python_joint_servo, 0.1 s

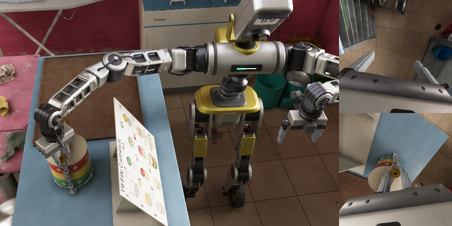R joints -56 114 42 38 -70 91 -78, 394 -666 224, -1 0 -100, 70 -71 0, 25. L joints 107 41 -87 113 -73 98 -107, 379 138 265, 0 0 -100, 0 100 0, 110. Torso joints 467. Base. Camera 1111 -378 1189, -68 7 -73, 7 100 3
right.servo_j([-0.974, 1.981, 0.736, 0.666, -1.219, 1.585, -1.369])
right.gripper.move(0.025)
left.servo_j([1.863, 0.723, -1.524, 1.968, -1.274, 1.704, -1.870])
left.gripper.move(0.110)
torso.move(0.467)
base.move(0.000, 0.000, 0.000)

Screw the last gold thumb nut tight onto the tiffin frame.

right.servo_j([-0.977, 1.974, 0.734, 0.679, -1.218, 1.573, -1.364])
right.gripper.move(0.015)
